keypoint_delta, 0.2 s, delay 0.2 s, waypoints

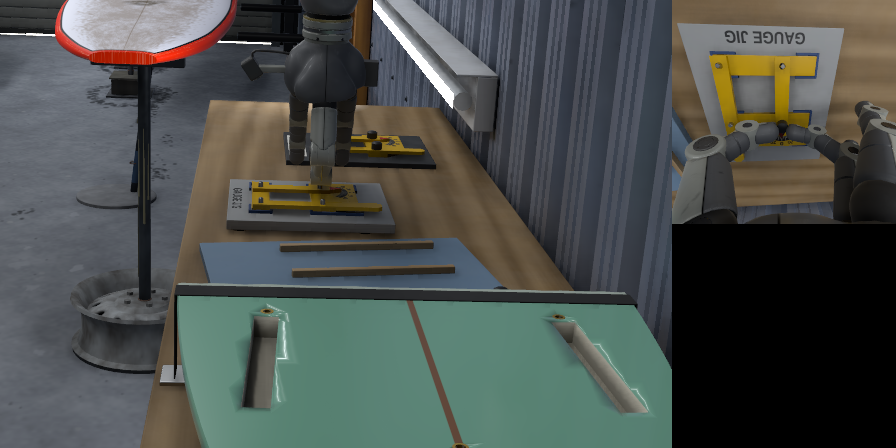R -2 373 1372, 0 100 6, -3 -6 100, 8, tips 0 -19 158, 30 100 174, 0 13 160, -30 100 173. Camera 414, 1 30 95, 100 -5 0

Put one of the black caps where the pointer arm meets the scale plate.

R501507500499499507499500491t500502499i500500500m500495497r500500500
